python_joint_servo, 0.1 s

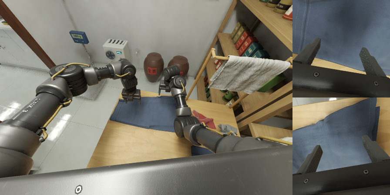R joints 31 -6 2 81 -17 -112 29, 588 -200 910, 0 0 -100, -21 -98 0, 86. L joints 77 3 -97 69 -78 -10 146, 540 45 910, 0 0 -100, -18 -98 0, 84. Torso joints 854. Base. Head -6 54. Camera 123 -7 1539, 58 -6 -81, -10 -100 0
right.servo_j([0.543, -0.108, 0.037, 1.405, -0.296, -1.958, 0.512])
right.gripper.move(0.086)
left.servo_j([1.343, 0.051, -1.702, 1.210, -1.357, -0.167, 2.544])
left.gripper.move(0.084)
torso.move(0.854)
base.move(0.000, 0.000, 0.000)
head.move(-0.098, 0.949)

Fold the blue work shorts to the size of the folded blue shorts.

right.servo_j([0.575, -0.126, -0.029, 1.323, -0.268, -1.911, 0.590])
right.gripper.move(0.079)
left.servo_j([1.365, 0.035, -1.780, 1.372, -1.312, -0.157, 2.688])
left.gripper.move(0.075)
